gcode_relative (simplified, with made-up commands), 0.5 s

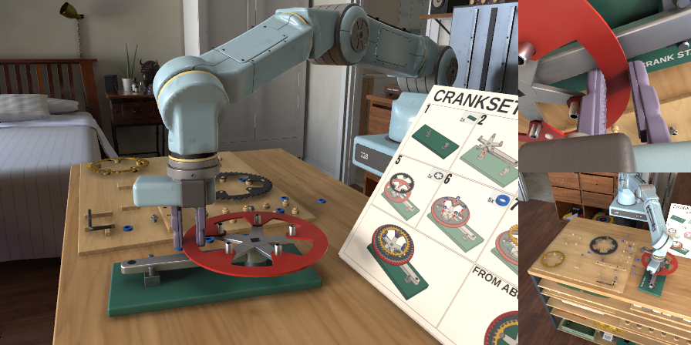R 704 317 895, 0 1 -100, 97 -25 -1, 18. Base. Camera 822 866 1156, -34 -89 -29, -93 35 1

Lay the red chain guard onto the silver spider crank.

G91 G1 X0.1 Y0.0 Z-0.3 A0.0 B-0.1 C0.0 S33.5
